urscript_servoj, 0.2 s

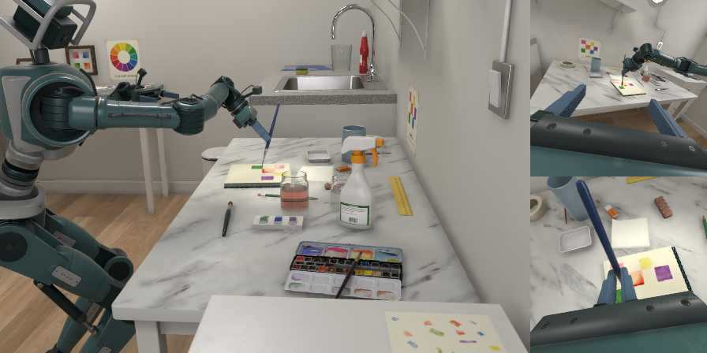R joints 82 13 -79 70 -140 91 80, 656 -104 117, 57 -30 -77, -45 -89 1, 9. L joints -1 46 28 108 -60 69 -54, 438 326 205, 55 -83 -7, -84 -55 1, 110. Torso joints 261. Base. Camera -7 -1590 507, 38 87 -31, 91 -41 -3
servoj([1.4309, 0.2244, -1.3703, 1.2262, -2.4482, 1.5827, 1.4031]) # right
rq_move(233) # right
servoj([-0.0206, 0.7981, 0.4860, 1.8871, -1.0464, 1.2059, -0.9352]) # left
rq_move(0) # left
set_torso([0.261])
set_base([0.000, 0.000, 0.0000])

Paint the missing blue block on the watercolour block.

servoj([1.4664, 0.2560, -1.3478, 1.2602, -2.4204, 1.6170, 1.3783]) # right
rq_move(255) # right
servoj([-0.0210, 0.7982, 0.4862, 1.8886, -1.0469, 1.2052, -0.9344]) # left
